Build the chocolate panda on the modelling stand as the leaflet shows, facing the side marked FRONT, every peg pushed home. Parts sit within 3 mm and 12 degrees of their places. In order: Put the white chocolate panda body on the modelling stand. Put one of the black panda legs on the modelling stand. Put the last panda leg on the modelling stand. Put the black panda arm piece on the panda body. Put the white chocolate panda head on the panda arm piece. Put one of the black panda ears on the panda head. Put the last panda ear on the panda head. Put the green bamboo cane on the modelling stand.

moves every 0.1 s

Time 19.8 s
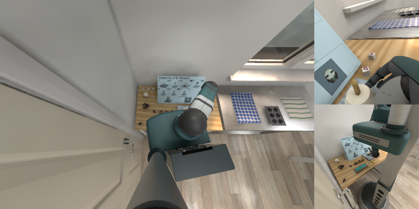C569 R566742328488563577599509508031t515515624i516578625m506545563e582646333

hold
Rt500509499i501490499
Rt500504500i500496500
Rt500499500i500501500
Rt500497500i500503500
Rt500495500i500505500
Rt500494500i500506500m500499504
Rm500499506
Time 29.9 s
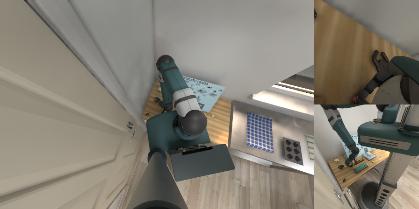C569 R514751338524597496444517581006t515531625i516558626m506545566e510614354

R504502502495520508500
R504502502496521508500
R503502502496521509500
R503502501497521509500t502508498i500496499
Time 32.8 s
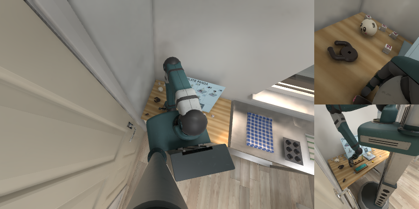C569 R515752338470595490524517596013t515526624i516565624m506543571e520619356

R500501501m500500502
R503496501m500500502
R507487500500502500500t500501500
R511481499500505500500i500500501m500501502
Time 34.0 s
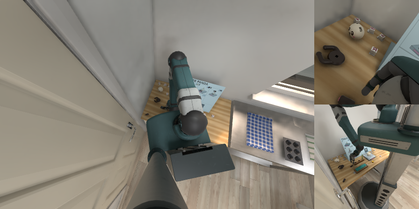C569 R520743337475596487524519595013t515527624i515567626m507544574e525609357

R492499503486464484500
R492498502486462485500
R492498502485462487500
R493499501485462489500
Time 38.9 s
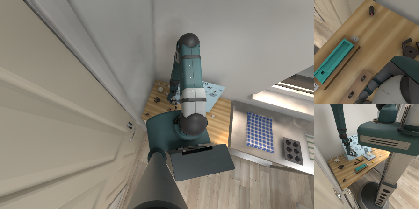C569 R541726338554567449429568515000t516539623i517553624m507544564e535584353

R520498508526534494500
R519499508528532495500t499499502i500502502m499499511
R519501508529531497500i499502502
R519504508531530498500t499500502i499501502
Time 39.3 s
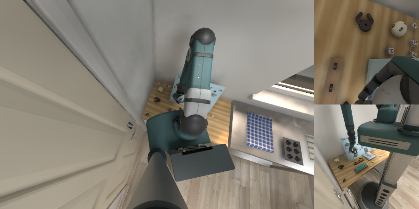C569 R549726343535584458456555571000t516538624i517554625m506543571e547578350

R518506506532529499500t499504500i500497500
R517506503529527500500t499505500i500496500
R510504500517516501500t500503499i500497499
Rt501507498i501493498m500500498
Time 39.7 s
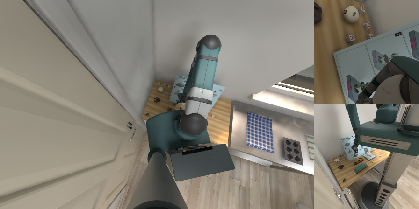C569 R554728345523595481488522597000t515541625i516553626m506544574e556586351

Rt501509497i502489496m500500497
Rt500505499i500497499
R500500500500500500500t500504499i500501500m500500497
Rt500504499m501500500
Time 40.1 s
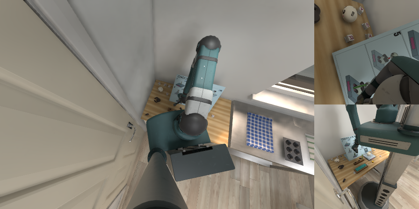C569 R555728345523596482488521597000t514539625i517550625m506544571e556586352

Rt500503499i500502500m500500502
Rm500500503
hold
hold
Rm500500501
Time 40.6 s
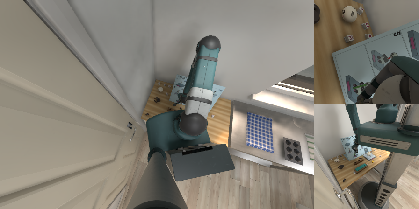C569 R554728345523596482488521597000t514539625i517550625m506544574e556586352

hold
hold
hold
hold
hold
hold
hold
hold
Ri500502500
hold
hold
hold
hold
hold
Ri500502500
hold
Rt500503499
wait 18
Ri500503500
hold
hold
Rt500503499i500502500
hold
hold
Rm500500499
hold
hold
hold
hold
hold
hold
hold
hold
R505509495500517507500t500502499i500503500
R509519490501534514500t500497499i499508501
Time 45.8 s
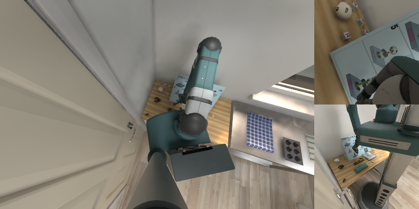C569 R556731344513597479503521598000t514539625i518550625m506544573e558588352

R511523488501541516500t500490500i499514501m500500501
R512522488501541515500t500488500i498516501
R511522487502541514500t500491500i498512499
R510521487502538513500i499506499
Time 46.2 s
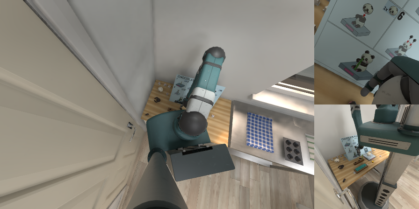C569 R558741338478596484554526580012t514528624i516565626m506544574e568599350

R507513491501524508500t500499500
Rt500501500i499500500
hold
hold
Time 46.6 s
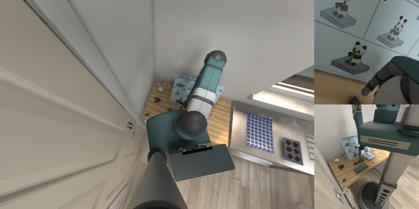C569 R559743337472595488564528572012t514528624i515566626m506544574e572603349

R501500500t501501500
hold
hold
R501500500
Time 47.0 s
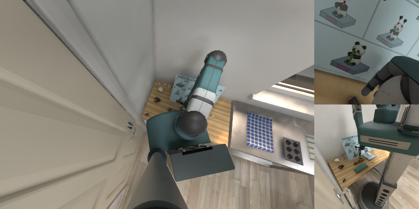C569 R559743337472595488564528572011t515529624i515566626m506544574e572603349

hold
hold
hold
R500508500
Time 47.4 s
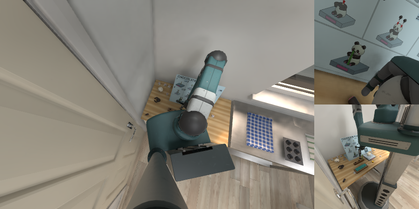C569 R559743337472595488564528572011t515529624i515566626m506544574e572603349

R500515500
R500515500
R500512501
R500510500
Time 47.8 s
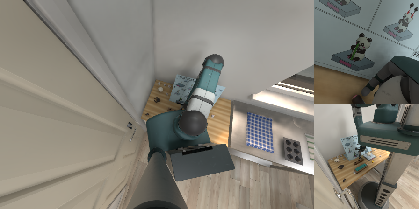C569 R559749337472595488564528572011t515529624i515566626m506544574e572609349

R500507500
R500504499
hold
Ri500501500
R499501499500500500500
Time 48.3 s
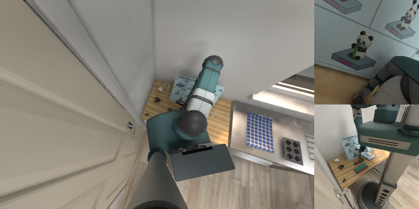C569 R560751338472595488564527572010t515529624i515565625m506544574e572611349

Ri500501500
hold
Rt500504500i500497500
hold
Rt500504500
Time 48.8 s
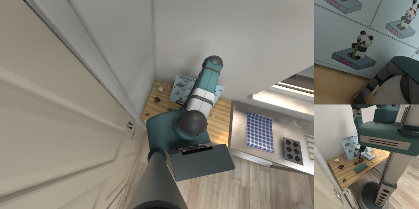C569 R559751337472595488564527572007t515531624i515563625m506544574e572611349

Rt500504500i500497500
Rt500502499i500499499
Rt500505498i501495498m500500498
Ri501494498m500500497
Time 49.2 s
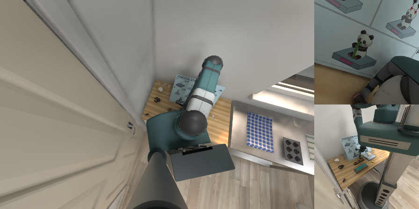C569 R559751337472595488564527572005t515533624i516562625m506544573e572611349

R500498500t500505499
R500495500m500500497
R500492500m500500497
R500490500m500500497
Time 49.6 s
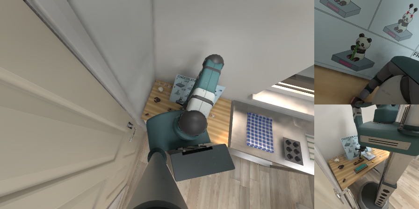C569 R559749337472595488564527572000t515537623i516557624m506544569e572609349

R500488500t500503499i500498500m500500497
R500486500t500503499i500497500m500500497
R500485500t500500501i500501502m500500506
R500486500i500501502
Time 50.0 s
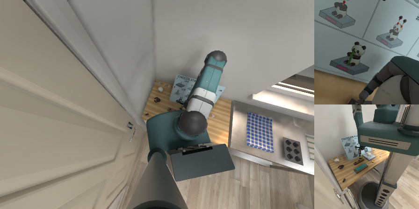C569 R559742337472595488564527572000t515538623i516556625m506543570e572603349

R500492500t500499502i500499502
Rt500502501i500496500
Rt500504500i501494499
Rt500505500
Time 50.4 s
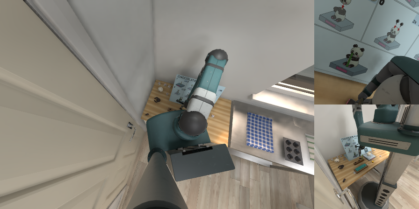C569 R559741337472595488564527572000t515540624i517553626m506544574e572601349

R500499500499499500500t500501500i500499500
R498489502496491499500t500498500i500502500
R497480504492480497500t500493500i499506500
R495485506488471496500t500491500i499510500
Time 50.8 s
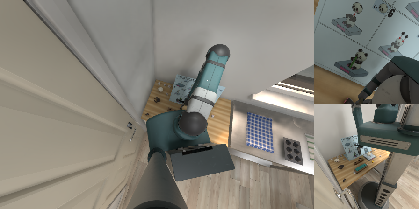C569 R559736338479595475549532581000t515537625i516556625m506544574e570594348

R493496506485465497500t500492500
R493504507485462498500i499506500
R493508507485462499500
R492509507486462500500
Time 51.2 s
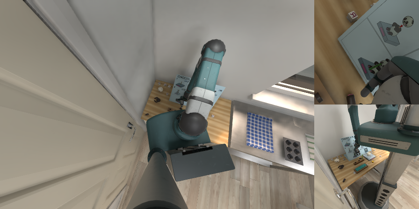C569 R557738339504586449502550586008t515530625i515563626m506544574e563590350

R492509506487462501500
R493506504488461502500
R495502502489461503500
R497498500490461504500
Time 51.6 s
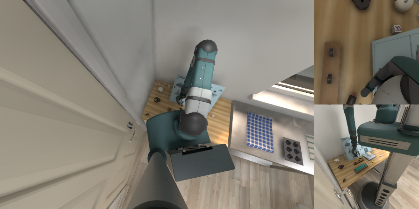C569 R556740341529578445460562567008t515530625i515563626m506544574e556592353

R499496498491461505500
R500496496491461506500
R500496496491462508500
R500496496491462509500
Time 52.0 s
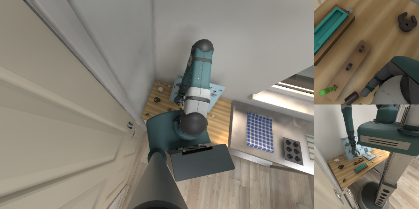C569 R556738340553576461424562517008t515530625i515563626m506544574e552592354

R501495495491462511500
R502496495491462512500
R502496496491463514500
R502497496491464516500
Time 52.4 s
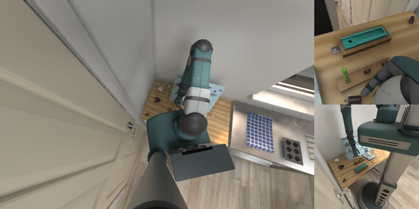C569 R557736338553583482418545464008t515530625i515563626m506544574e551593354

R502498496492464518500
R503502495492465519500
R503506496492468521500
R502514498494474518500
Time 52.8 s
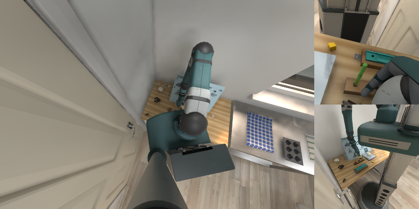C569 R558738337532594494438516423008t515530625i515563626m506544574e554596354

R501520499496482514500
R500515499498490508500
R500506500
hold
